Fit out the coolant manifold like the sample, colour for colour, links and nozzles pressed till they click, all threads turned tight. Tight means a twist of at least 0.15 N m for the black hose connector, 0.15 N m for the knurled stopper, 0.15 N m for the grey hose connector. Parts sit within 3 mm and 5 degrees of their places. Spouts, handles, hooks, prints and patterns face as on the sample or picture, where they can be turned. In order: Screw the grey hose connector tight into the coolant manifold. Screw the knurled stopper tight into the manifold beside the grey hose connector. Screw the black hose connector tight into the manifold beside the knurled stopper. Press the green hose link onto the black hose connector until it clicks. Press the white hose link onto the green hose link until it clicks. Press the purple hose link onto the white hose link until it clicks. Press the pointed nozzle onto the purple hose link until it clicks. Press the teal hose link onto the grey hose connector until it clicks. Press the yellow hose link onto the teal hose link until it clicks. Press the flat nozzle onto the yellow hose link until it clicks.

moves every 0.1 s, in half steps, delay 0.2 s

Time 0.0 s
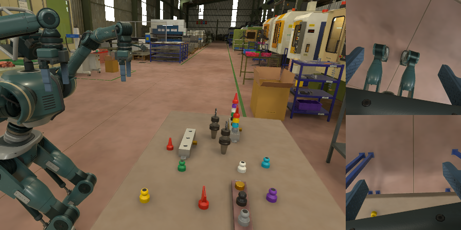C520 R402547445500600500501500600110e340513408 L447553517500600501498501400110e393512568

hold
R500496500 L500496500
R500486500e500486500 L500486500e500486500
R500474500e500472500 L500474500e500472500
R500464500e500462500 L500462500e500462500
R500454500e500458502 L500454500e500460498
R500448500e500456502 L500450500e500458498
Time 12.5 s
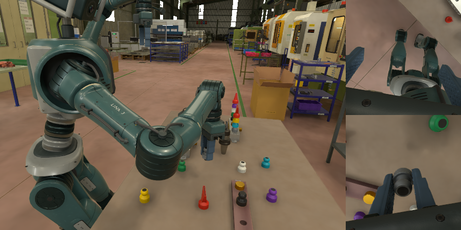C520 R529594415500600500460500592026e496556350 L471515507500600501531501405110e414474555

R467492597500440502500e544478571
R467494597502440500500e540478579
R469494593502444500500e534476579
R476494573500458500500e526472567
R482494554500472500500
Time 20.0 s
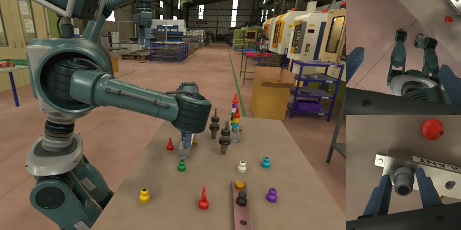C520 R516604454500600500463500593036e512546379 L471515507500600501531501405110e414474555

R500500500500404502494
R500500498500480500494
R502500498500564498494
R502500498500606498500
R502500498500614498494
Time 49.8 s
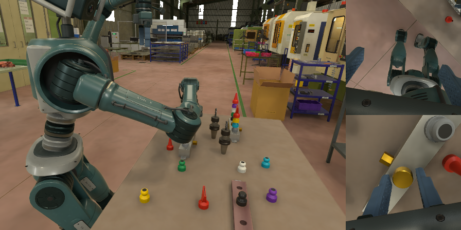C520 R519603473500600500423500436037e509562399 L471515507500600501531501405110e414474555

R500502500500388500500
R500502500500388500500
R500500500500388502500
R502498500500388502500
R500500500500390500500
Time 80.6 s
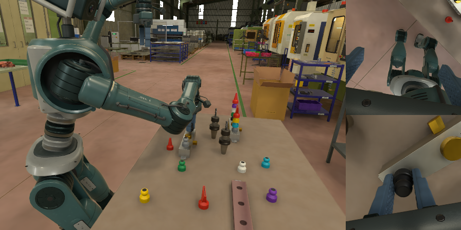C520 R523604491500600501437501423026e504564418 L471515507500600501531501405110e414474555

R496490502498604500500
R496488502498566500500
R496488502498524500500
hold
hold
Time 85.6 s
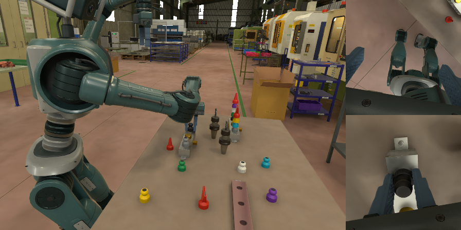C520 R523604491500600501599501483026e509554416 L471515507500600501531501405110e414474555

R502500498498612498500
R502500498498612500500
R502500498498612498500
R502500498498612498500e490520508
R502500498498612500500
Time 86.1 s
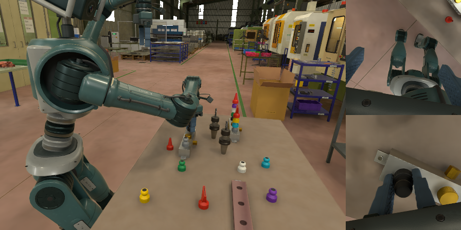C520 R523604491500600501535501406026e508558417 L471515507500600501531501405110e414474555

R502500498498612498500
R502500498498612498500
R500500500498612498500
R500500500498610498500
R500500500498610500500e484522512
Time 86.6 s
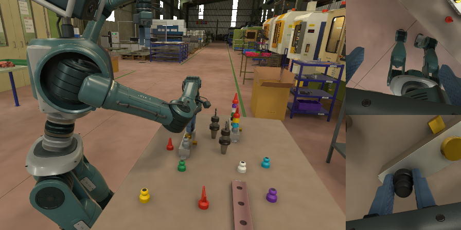C520 R523604491500600501437500423026e505563418 L471515507500600501531501405110e414474555

R500500500500604500500
R500500500498566500500
R500500500498526500500
hold
hold
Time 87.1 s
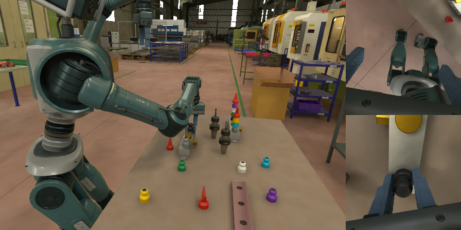C520 R523605491500600500400500492026e502568420 L471515507500600501531501405110e414474555

R500500500500452500510
R502500500500406500500
R502498500498390500500
R500500498498388502500
R500500500500388502500
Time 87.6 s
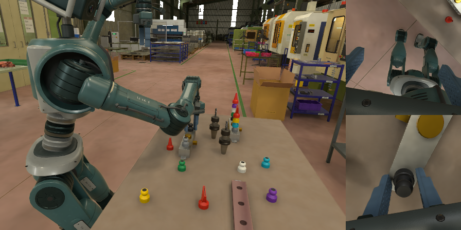C520 R523605491500600500413500451036e503566419 L471515507500600501531501405110e414474555

R500500500500388502500
R500500500500390500500
R500500498500390500500e506490494
R500500498500388502500
R500500500500388502500
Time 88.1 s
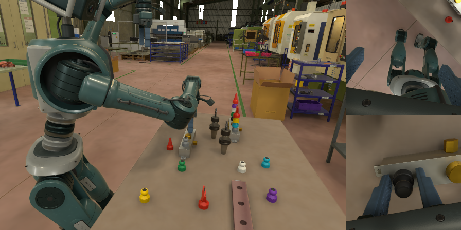C520 R523604491500600500498500400036e506560418 L471515507500600501531501405110e414474555

R502500500500390500500
R500500500500390500500
R500498500500388502500
R500500500500388502500
R500500500500388500500
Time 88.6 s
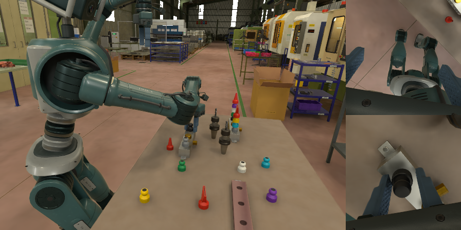C520 R523605491500600500585500448036e508556417 L471515507500600501531501405110e414474555

R500500500500388500500
R500500500500390500500
R500500500500390502500e502494500
R500500500498388502500
R500500500500388502500
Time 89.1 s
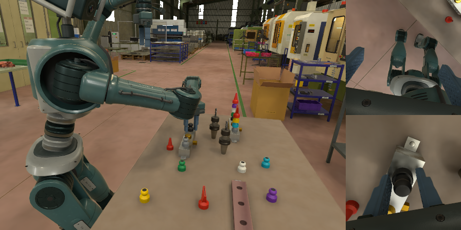C520 R523605491500600500588500547036e510551416 L471515507500600501531501405110e414474555

R500500500500388500500
R500500500500388500500
R500498500500388502500
R502500500500390502500
R500500500500390500500
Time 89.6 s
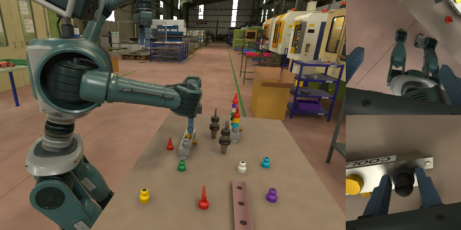C520 R523604491500600500503500600036e510549416 L471515507500600501531501405110e414474555

R500500500500388500494
R500500500500388500500
R500500500498402500494
R500500498498480500500e498506500
R502500496500564500494
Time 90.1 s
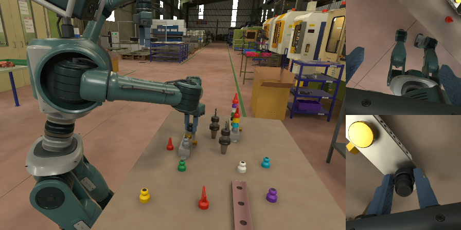C520 R523604491500600501416499554028e511546416 L471515507500600501531501405110e414474555

R502500496500604500500
R502500496498614500494
R502500496500616498500
R502500496500616498500
R502500496500614500500
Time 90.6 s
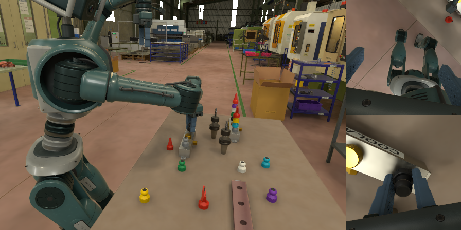C520 R523604491500600500465500594026e511547416 L471515507500600501531501405110e414474555

R502500498500614498500
R502500498498616498500
R502500498500614498500
R502500498500612498500
R502500498500614498500e496516502
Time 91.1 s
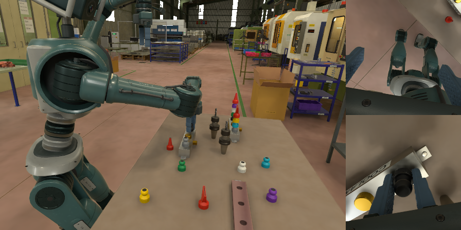C520 R523605491499600500564500577026e510550416 L471515507500600501531501405110e414474555

R502500498500614498500
R502500498498612498500
R502500500498612498500
R502500500498612498500
R502500500498612498500
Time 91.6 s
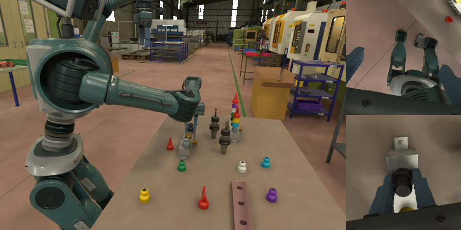C520 R523605491499600501599501483026e509553416 L471515507500600501531501405110e414474555

R502500498498612498500e492520504
R502500498498612498500
R502500498498612498500
R502500498498610498500
R502500498496612498500
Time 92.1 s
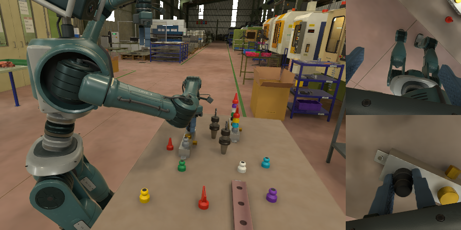C520 R523605491499600501535502406026e507558417 L471515507500600501531501405110e414474555

R502500498496612498500
R502500498496612498500
R502500498498612500500e486524512
R502500498498612500500
R502500498498612500500
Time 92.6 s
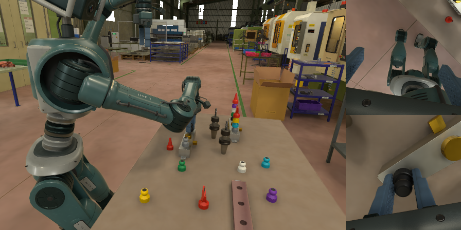C520 R523605491500600501437501422026e505562418 L471515507500600501531501405110e414474555

R502500498498604500500
R502500498498566500500
hold
R500500498498504500500
hold
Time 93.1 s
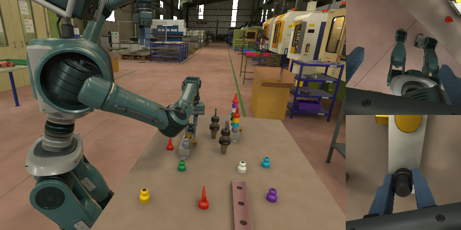C520 R523605491500600501400500493026e502568420 L471515507500600501531501405110e414474555

hold
R500500498498452500510
R502500498498406500500
R500498500498388502500
R500500500498388502500
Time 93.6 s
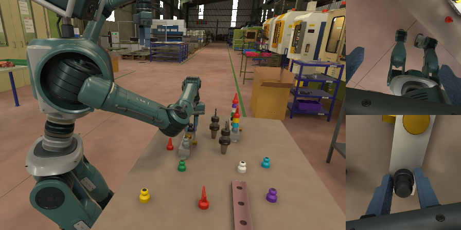C520 R523605491500600501404500471036e502567420 L471515507500600501531501405110e414474555

R500500500500390502500
R500500500500388502500
R500500500500388500500
R500500500500390500500
R500500500500390502500e506488496
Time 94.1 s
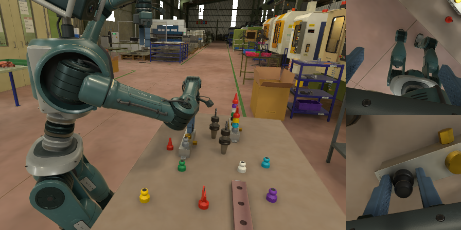C520 R523605491500600500478500402036e506561418 L471515507500600501531501405110e414474555

R500500500500388502500
R500500500500388502500
R500498500500390500500
R500500500500388500500
R500500498500388502500
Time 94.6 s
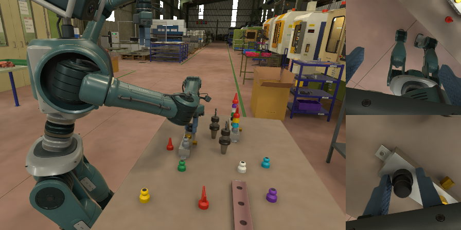C520 R523605491500600500573500431036e508556417 L471515507500600501531501405110e414474555

R502500498500390502500
R502500500500388502500
R500500500500388500500
R498500500500388500500e502494500
R500498500500388502500
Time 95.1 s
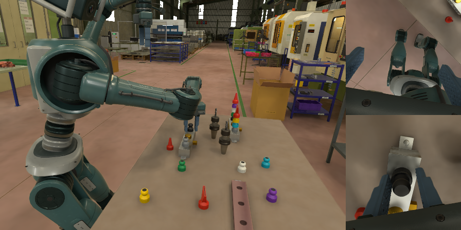C520 R523605490500600500596500528036e510552416 L471515507500600501531501405110e414474555

R500500500500388502500
R500500500500388500500
R500500500500388500500
R500500500500390502500
R500500500500388502500
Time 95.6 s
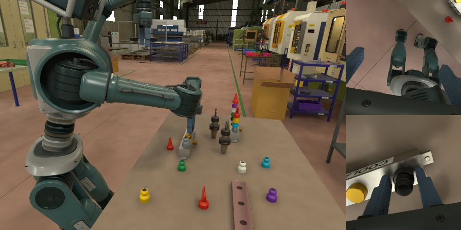C520 R523605490500600500524500597036e510549416 L471515507500600501531501405110e414474555

R500500500500388500500
R500500500500390500494
R500500500498388500500
R502500500498404500494
R502500498500480500500
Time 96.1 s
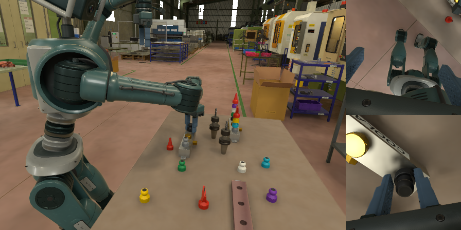C520 R523605491500600500428500570031e511546416 L471515507500600501531501405110e414474555

R504500498500564500494e498512498
R504500498500606500500
R504500498500614498494
R504500498500616498500
R504500498500616498500
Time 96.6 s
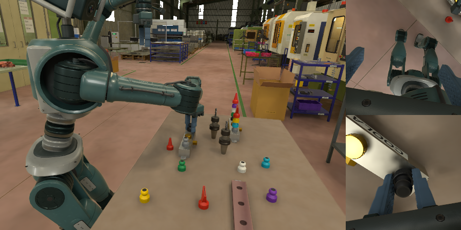C520 R523605491500600500446500584026e511547416 L471515507500600501531501405110e414474555

R504500498500614498500
R504500498500614498500
R504500498500616498500
R504500498498616498500
R504500498498616498500e494516500
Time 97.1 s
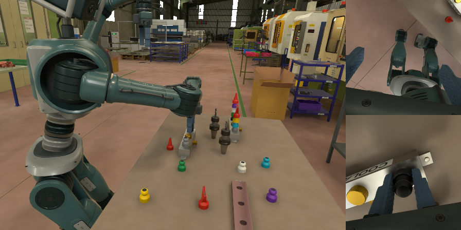C520 R523605491499600500546500589026e510549416 L471515507500600501531501405110e414474555

R502500498498614498500
R502500498498614498500
R502500498498614498500
R502500498498612498500
R502500498498612498500
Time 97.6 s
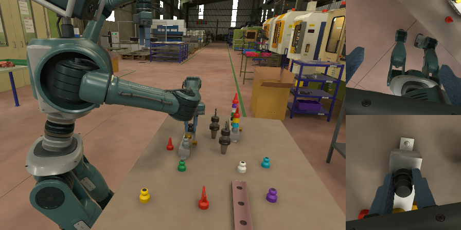C520 R523605491499600501600501504026e509553416 L471515507500600501531501405110e414474555

R502500498498612498500
R502500498498612498500
R502500498498612498500e492520506
R502500498498612498500
R502500498498610500500
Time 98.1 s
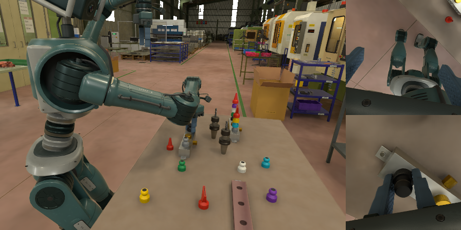C520 R523605491500600501553501415026e508556416 L471515507500600501531501405110e414474555

R502500498498612500500
R502500498498612498500
R502500498498612500500
R500500498498612500500
R500500500498610500500e486522512
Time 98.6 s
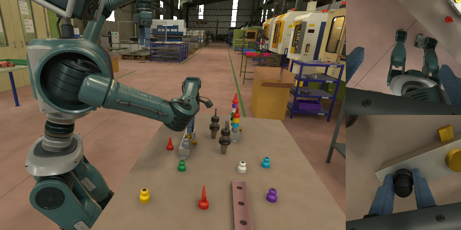C520 R523605491500600501454501411026e506561417 L471515507500600501531501405110e414474555

R500500500498612500500
R500500500498604500500
R500500500498564500500
R500500500498522500500
hold
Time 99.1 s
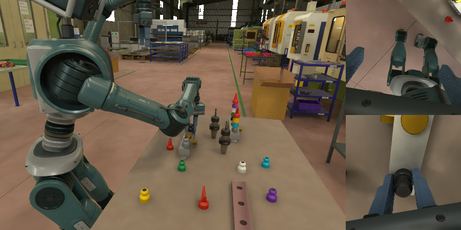C520 R523605491500600501401500489026e503567419 L471515507500600501531501405110e414474555

hold
R500500500498454500510
R502500500498408500500
R502500498498390502500
R500500498500388502500
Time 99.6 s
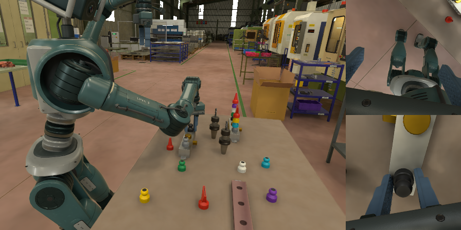C520 R523605491500600500405500470036e503566419 L471515507500600501531501405110e414474555

R498500500500390502500
R500500500500388500500
R502500500500388500500
R500500500500390502500e506486498
R500500500500388502500
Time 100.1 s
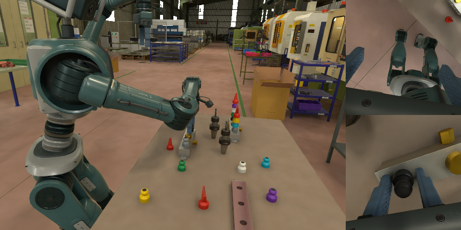C520 R523605490500600500478500403036e506560417 L471515507500600501531501405110e414474555

R500500500500388500494
R500500500500388500500
R500500500500404500494
R500500498500480500500
R502500498500564500494
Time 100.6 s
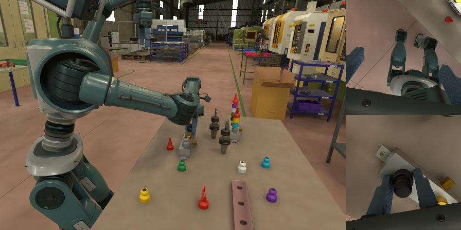C520 R523605491500600501572500431028e508556417 L471515507500600501531501405110e414474555

R502500498500606500500e492520504
R500500498500614500494
R500500498500612498500
R500500498500612498500
R500500498500612498500
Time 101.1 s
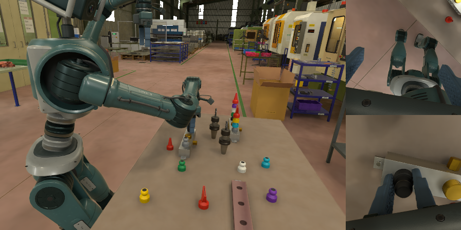C520 R523605491500600500515501401026e507558417 L471515507500600501531501405110e414474555

R500500498500612498500
R500500500500612498500
R502500500498616498504e484524510
R500500500500618500500
R500500500500610500500
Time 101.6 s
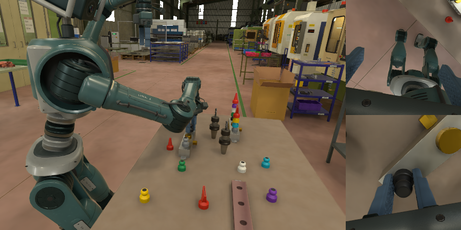C520 R523605491500600500424500435028e505563418 L471515507500600501531501405110e414474555

R500500502500570500500
R500500502500530500500
hold
R500500500500504500504
R500500500500504500523
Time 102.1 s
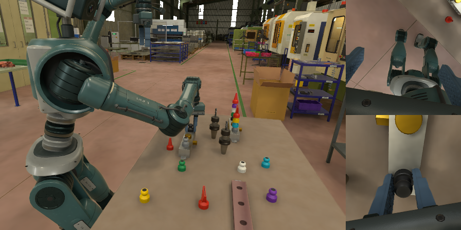C520 R523605490500600500400499491027e502567420 L471515507500600501531501405110e414474555

R500498500
R500494500
R500480500
R500466498500498500500
R496458484500494500500
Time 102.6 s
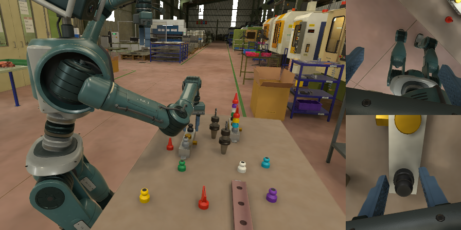C520 R523604490500600500400499493049e502567420 L471515507500600501531501405110e414474555

R493456466500490500500
R490462440500488500500e520496441
R486472418500486500500e529484411
R483482403500484500500e531470391
R481486397500484502500e527458385
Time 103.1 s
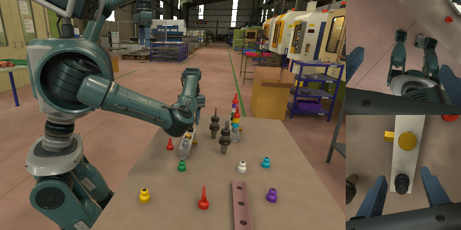C520 R521594481500600500401500485049e506564413 L471515507500600501531501405110e414474555

R481490397500486504500e519448386
R481490395500486502500e505454386
R481490395500484502500e491470394
R481492397498484502500e483468395
R481500401498486502500e473474397
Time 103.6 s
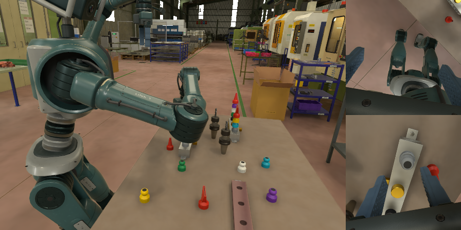C520 R516590453501600501404501471049e511554383 L471515507500600501531501405110e414474555

R483510407500486502500e465482407
R484526424500484502500e462498423
R488540440500484502500
R493544462500488502500
R495540476500492500500
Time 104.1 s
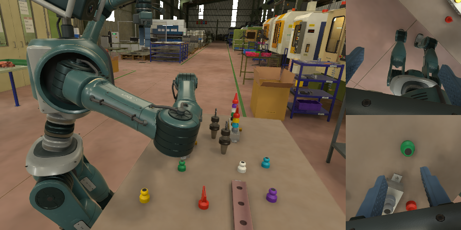C520 R512593430500600500410500457049e503549357 L471515507500600501531501405110e414474555

R498524490
R500508496
hold
hold
R500518500
R500536502
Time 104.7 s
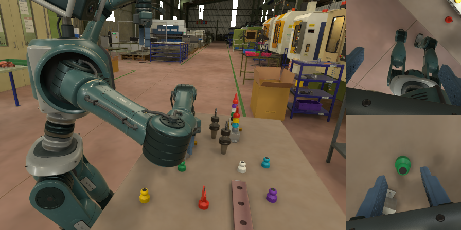C520 R511600425500600500412500453049e499551351 L471515507500600501531501405110e414474555

R500552502
R500556500
R500546498
R500530498498500500460
R500514500498500500460
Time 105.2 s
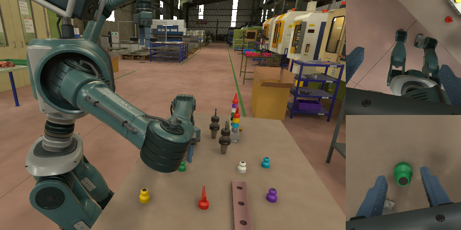C520 R511610425500600500412500453049e498555351 L471515507500600501531501405110e414474555

R500504502500500500460
R500498500502500500460
R500498500
hold
hold
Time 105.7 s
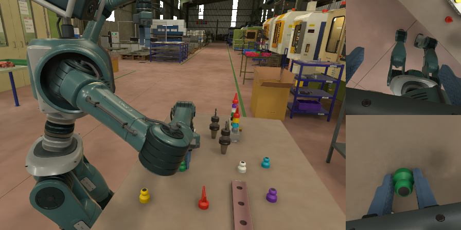C520 R511614425500600500412500453028e497556351 L471515507500600501531501405110e414474555

hold
hold
R500480500
R502456502
R502436504498498500500
R502428510
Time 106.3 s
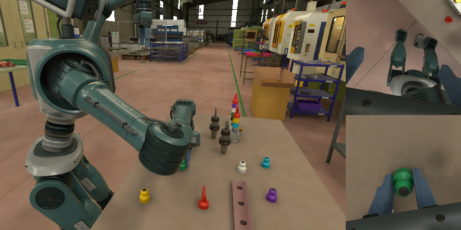C520 R511611425500600500412500453027e497556351 L471515507500600501531501405110e414474555

R505434526500496500500e525474527
R509446542
R510458560500496500500
R514468574500496500500
R517480591500496500500
